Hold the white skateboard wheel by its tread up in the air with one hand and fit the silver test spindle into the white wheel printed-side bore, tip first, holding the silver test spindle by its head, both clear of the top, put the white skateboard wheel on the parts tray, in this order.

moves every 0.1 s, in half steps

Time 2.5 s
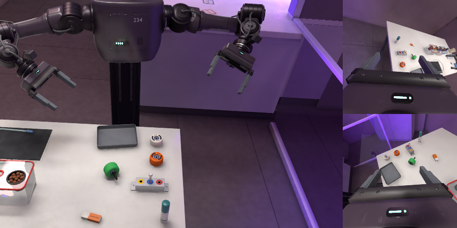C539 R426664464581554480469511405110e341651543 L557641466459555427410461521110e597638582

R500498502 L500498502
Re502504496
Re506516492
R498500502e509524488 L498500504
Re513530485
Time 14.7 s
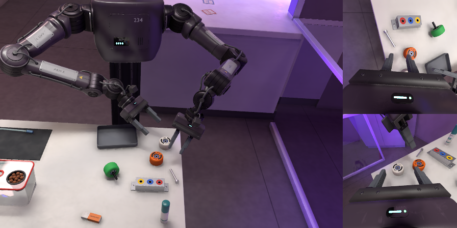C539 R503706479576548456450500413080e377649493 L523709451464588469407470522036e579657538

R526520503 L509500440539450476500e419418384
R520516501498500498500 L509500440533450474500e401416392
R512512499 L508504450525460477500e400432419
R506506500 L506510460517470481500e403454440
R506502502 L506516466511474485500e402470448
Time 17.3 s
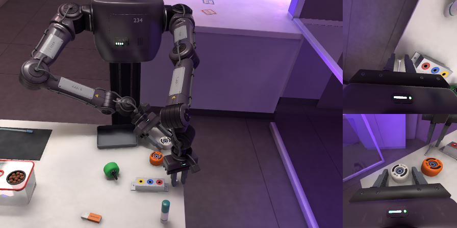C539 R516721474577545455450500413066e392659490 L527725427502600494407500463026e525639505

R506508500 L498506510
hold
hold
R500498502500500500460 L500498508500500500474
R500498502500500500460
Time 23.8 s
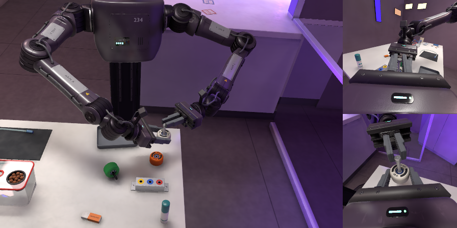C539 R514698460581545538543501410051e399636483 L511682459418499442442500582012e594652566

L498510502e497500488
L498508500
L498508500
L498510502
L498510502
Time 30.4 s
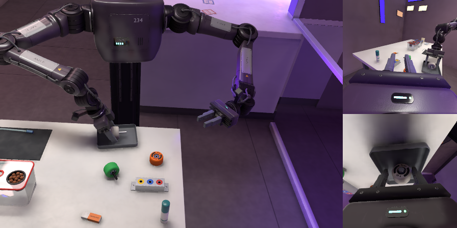C539 R463721481543590508482500598066e365641499 L543679460418498442442500582026e596645575

R484468499
R472448497
R460434494
R444442491
R433456489
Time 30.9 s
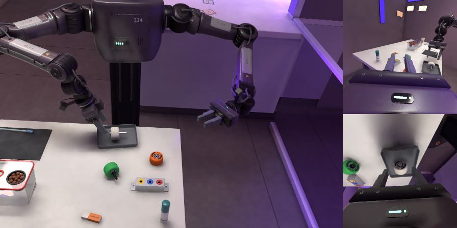C539 R452707479543590507483500598066e358636506 L543679460418498442442500582026e596645575

R440472491
R456484494
R476492495
hold
hold
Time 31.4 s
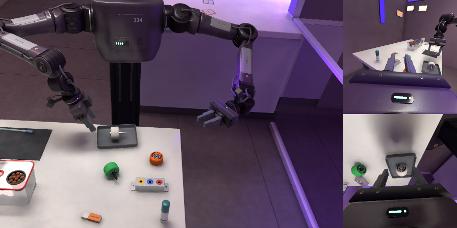C539 R444704477543590508482500598066e352634512 L543679460418498442442500582026e596646575

hold
hold
hold
hold
R500500502
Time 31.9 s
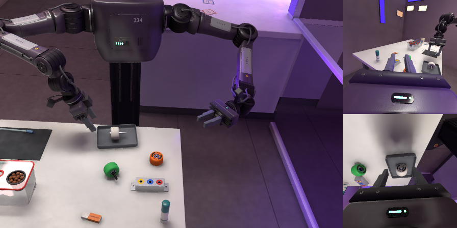C539 R445704478543590508482500598066e352634512 L543679460418498442442500582026e596645575

hold
hold
hold
hold
hold
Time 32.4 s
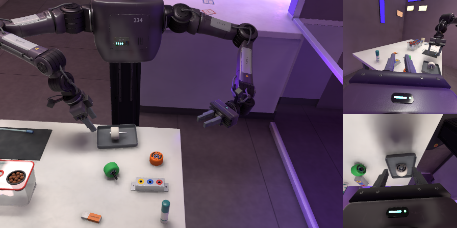C539 R445704478543590508482500598066e352634512 L543679460418498442442500582026e596645575

done
